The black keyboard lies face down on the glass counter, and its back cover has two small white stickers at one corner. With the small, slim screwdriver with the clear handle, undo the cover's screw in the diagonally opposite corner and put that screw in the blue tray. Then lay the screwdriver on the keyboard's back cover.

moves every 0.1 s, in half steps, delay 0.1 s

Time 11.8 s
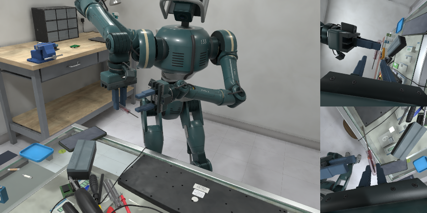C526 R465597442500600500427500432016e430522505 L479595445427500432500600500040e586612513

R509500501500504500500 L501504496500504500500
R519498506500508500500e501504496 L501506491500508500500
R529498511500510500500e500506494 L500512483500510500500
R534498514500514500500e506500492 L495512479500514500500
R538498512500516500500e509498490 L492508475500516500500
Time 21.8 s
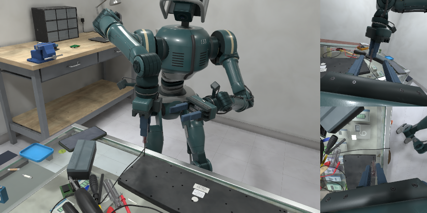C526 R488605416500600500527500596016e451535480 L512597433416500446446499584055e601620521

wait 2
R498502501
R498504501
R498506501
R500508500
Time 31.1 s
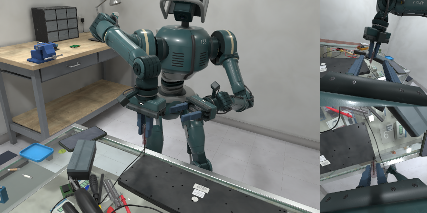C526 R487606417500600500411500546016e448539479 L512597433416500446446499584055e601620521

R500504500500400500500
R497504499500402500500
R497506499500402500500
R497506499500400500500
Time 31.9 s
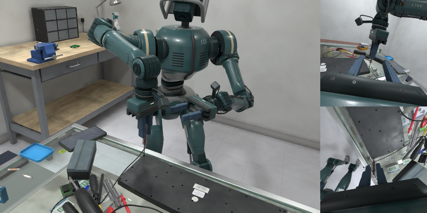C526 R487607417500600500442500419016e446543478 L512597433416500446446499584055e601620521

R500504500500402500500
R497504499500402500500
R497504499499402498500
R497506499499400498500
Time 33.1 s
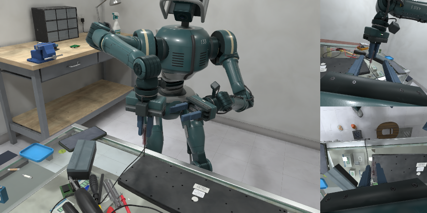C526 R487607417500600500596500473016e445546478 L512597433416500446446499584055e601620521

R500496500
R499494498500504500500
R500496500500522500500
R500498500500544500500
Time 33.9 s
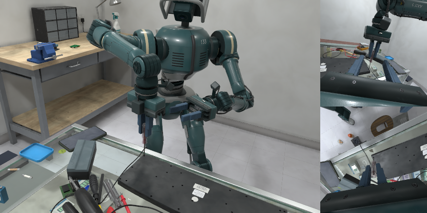C526 R487606417500600500571500430016e446543478 L512597433416500446446499584055e601620521

R498500501501606502500
R498500501501606502500
R500500500500606500500e505490502
R500500500500608500500
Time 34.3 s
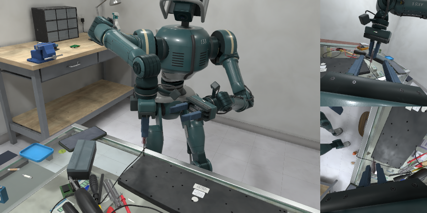C526 R487606417500600500501500400016e447541479 L512597433416500446446499584055e601620521

R500500500501608502500
R500500500501608502500e508488504
R500500500499606503500
R498502501500608500500
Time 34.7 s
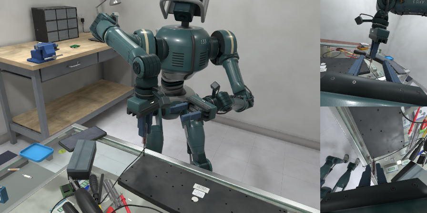C526 R487606417500600500430500429016e449538479 L512597433416500446446499584055e601620521

R500500500500606500500
R500500500501606502500e509490501
R500500500501608502500e502500499
R500500500501608502500
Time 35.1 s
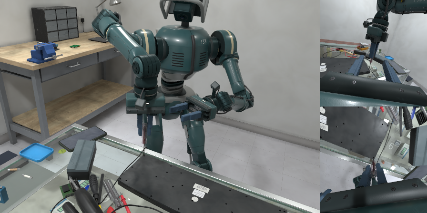C526 R487606417500600500400500498016e451536480 L512597433416500446446499584055e601620521

R500500500501606502500e498502501
R502500499501608502500
R500502500500608500500e496504499
R500500500499606503500e496502501
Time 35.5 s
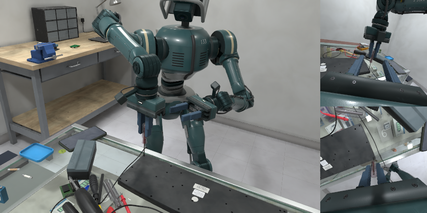C526 R487606417500600501429500570016e451535480 L512597433416500446446499584055e601620521

R500500500501606502500e497504499
R502500499501604502500e500502500
R500500500500586500500
R500500500500562500500
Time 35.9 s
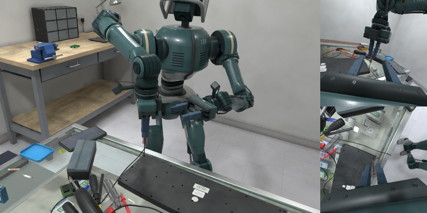C526 R488606416500600500498500600016e451536480 L512597433416500446446499584055e601620521

R500500500500534500500
hold
hold
hold
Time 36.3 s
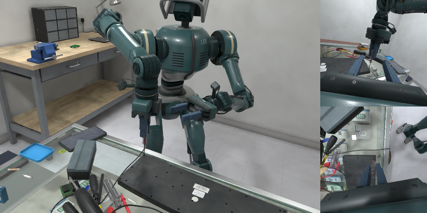C526 R487606416500600500527500596016e452535480 L512597433416500446446499584055e601620521

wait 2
R500502500
R500504500
R500506500
R500506500
R500504500500488500500
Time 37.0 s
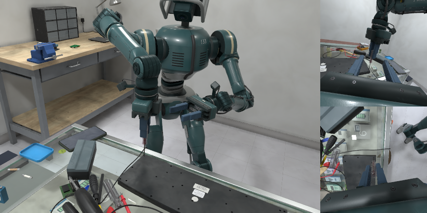C526 R487606417500600500527500596016e452535480 L512597433416500446446499584055e601620521

R500504500500468500500
R500504500500442500500
R500504500499420498500
R500504500499406498500
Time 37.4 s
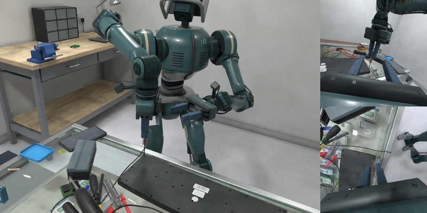C526 R488606417500600500497500600016e451536480 L512597433416500446446499584055e601620521

R500506500499402498500
R500504500500402500500
R500504500500402500500
R498504501501402497500
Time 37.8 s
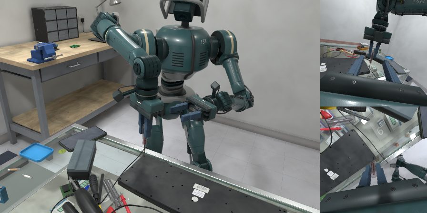C526 R488606417499600500427500569016e449538479 L512597433416500446446499584055e601620521

R498506501501400497500
R498504501500400500500
R500504500500400500500
R500506500500402500500
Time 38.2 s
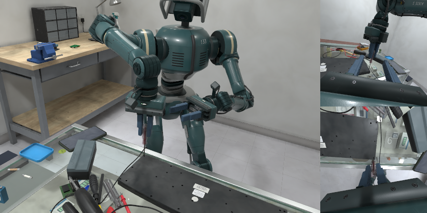C526 R487606417500600500401500512016e448540479 L512597433416500446446499584055e601620521

R498506501500402500500
R498504501499402498500
R497504499501402497500
R499504498502402499500
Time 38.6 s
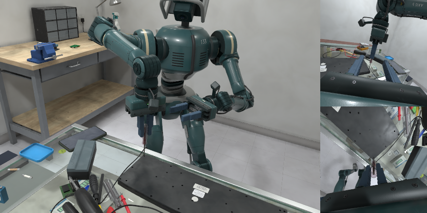C526 R487606417500600500417500445016e447541479 L512597433416500446446499584055e601620521

R500506500500400500500
R500506500498402501500
R500504500499402498500
R499504498500402500500
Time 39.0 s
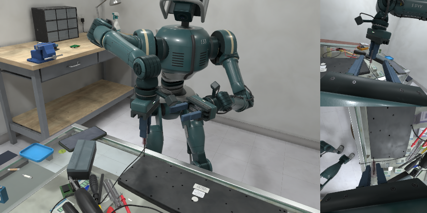C526 R488607417500600500473500404016e446543478 L512597434416500446446499584055e601620521

R499504498500402500500
R500504500499400498500
R500506500499400498500
R500506500499402498500
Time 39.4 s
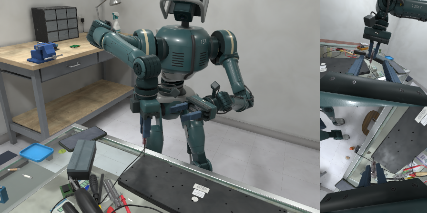C526 R487606417500600500543500410016e445544478 L512597433416500446446499584055e601620521

R500504500500402500500
R500504500500408500500
R500506500500424500500
R500506500500446500500
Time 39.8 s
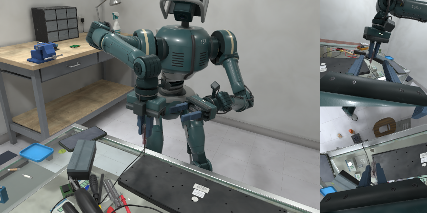C526 R488606417500600500590500456016e445545478 L512597433416500446446499584055e601620521

R500506500500472500500
hold
hold
R500496500
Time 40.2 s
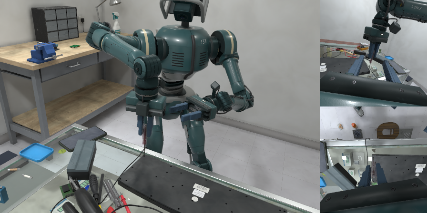C526 R488607417499600500596500473016e445546478 L512597433416500446446499584055e601620521

R499494498502504499500
R500496500502522499500
R500498500500544500500
R500498500498572501500
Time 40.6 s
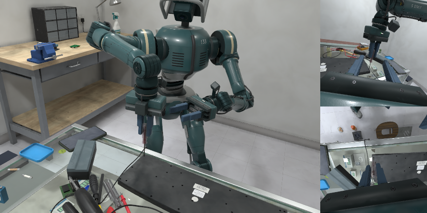C526 R487606417500600501593500462016e445545478 L512597433416500446446499584055e601620521

R500500500500594500500
R500502500500604500500e504492501
R499500498500608500500
R500500500500608500500
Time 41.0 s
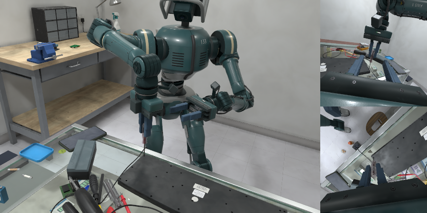C526 R488606417500600500548500413016e446543478 L512597433416500446446499584055e601620521

R500500500501608502500e505490502
R500500500501606502500
R497500499501606502500
R498500501500608500500
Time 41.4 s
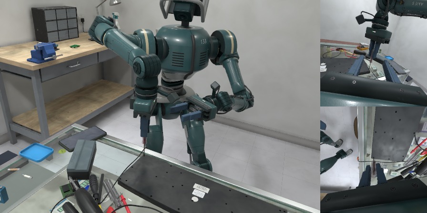C526 R487606417500600500463500407016e448540479 L512597433416500446446499584055e601620521

R500500500500606500500
R500500500501606502500e508490504
R500500500501606502500
R501500502501608502500
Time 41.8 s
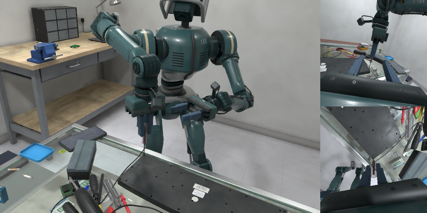C526 R487606417500600500412500452016e449538479 L512597433416500446446499584055e601620521

R501500502501608502500e510488503
R500500500501608502500e501498502
R499500498501606502500
R500500500499608503500e498502501
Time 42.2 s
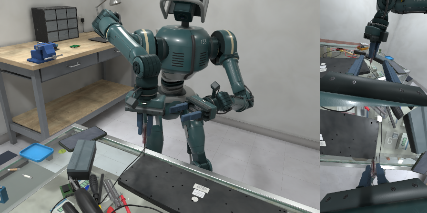C526 R487606417500600501404500528016e451536480 L512597433416500446446499584055e601620521

R501500502499608503500
R500502500500606500500e496504499
R502500499500606500500e499502498
R500500500501606502500e499504498
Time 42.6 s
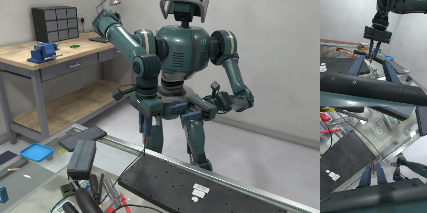C526 R488606417500600500452500588016e451536480 L512597433416500446446499584055e601620521

R500500500501604502500e500502500
R499500498500586500500
R499500498500564500500
R500500500500534500500
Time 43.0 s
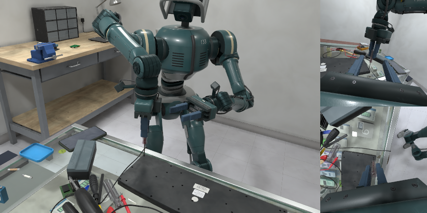C526 R487606416500600500518500598016e451536480 L512597433416500446446499584055e601620521

hold
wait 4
R500502500
R500504500
R500506500
